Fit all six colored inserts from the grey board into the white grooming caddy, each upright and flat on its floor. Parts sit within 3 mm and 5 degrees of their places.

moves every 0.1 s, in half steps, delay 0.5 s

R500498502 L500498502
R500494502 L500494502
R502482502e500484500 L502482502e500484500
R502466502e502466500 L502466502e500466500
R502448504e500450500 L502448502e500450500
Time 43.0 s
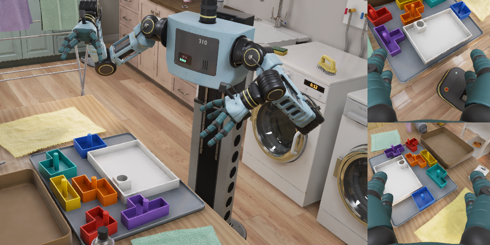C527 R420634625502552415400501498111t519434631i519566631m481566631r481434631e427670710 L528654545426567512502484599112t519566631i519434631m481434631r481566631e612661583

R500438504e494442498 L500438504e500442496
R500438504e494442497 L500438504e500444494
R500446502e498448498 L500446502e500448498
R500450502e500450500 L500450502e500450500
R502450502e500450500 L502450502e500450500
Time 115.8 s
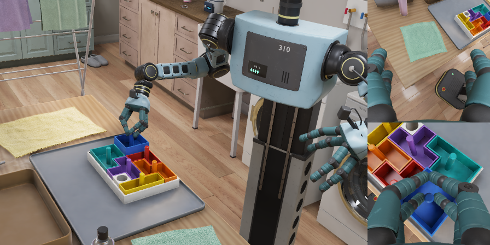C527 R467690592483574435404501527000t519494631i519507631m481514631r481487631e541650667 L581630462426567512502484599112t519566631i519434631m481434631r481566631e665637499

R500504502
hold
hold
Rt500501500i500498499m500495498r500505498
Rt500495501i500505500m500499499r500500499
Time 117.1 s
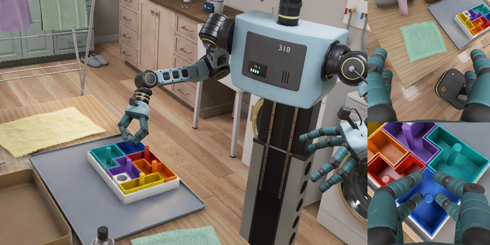C527 R467696592483574435404501527012t519486631i519514631m481517631r481484631e542651666 L581630462426567512502484599112t519566631i519434631m481434631r481566631e665637499

R500440502t500489500i500511500m500511500r500490500
R500416502500500502500t500483500i500517500m500517500r500483500
R502400502
R502394500t500492499
R500404500
R500422500
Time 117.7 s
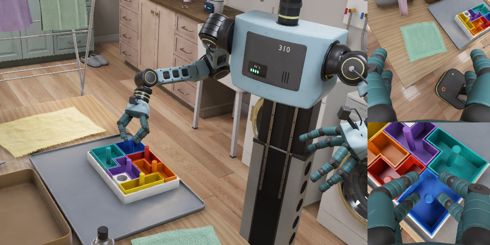C527 R467695592483574435404501527025t519479632i519521631m481521631r481479631e542651667 L581630462426567512502484599112t519566631i519434631m481434631r481566631e665637499

R500448500
R500472502i500501500
hold
R500498502
hold
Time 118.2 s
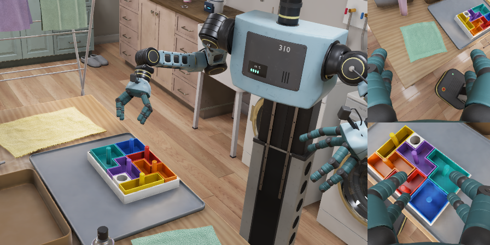C527 R467673592482574435404500527058t519462631i519537631m481537631r481462631e538648670 L581630462426567512502484599112t519566631i519434631m481434631r481566631e665637499

hold
hold
hold
R500500502
hold
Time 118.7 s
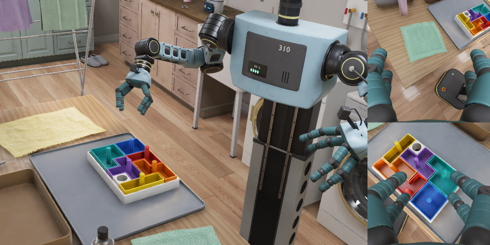C527 R467666592482574435404500527059t519462631i519538631m481538631r481462631e536647670 L581630462426567512502484599112t519566631i519434631m481434631r481566631e665637499

hold
hold
hold
hold
hold
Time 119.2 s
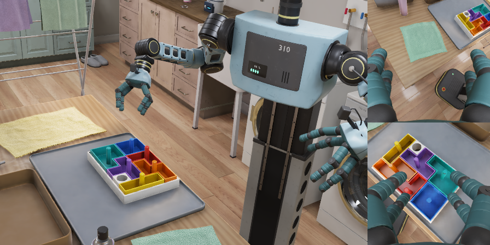C527 R467666592482574435404500527059t519462631i519538631m481538631r481462631e536647670 L581630462426567512502484599112t519566631i519434631m481434631r481566631e665637499

hold
hold
hold
hold
hold
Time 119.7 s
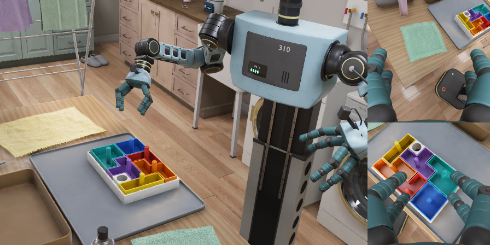C527 R467666592482574435404500527059t519462631i519538631m481538631r481462631e536647670 L581630462426567512502484599112t519566631i519434631m481434631r481566631e665637499

done
